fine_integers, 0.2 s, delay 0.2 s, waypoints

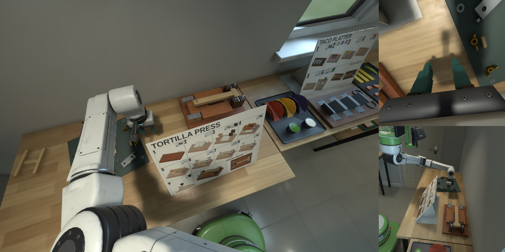R 794 283 88, 1 0 -100, 9 100 0, 40. Base. Head -17 63. Camera 503 177 619, 43 -13 -89, -29 -96 0
79439,28346,8838,1464,31318,-36,4026,0,0,0,-2994,10997

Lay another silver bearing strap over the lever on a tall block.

76419,32857,8217,6974,30593,-36,3948,13,56,2,-2976,10996
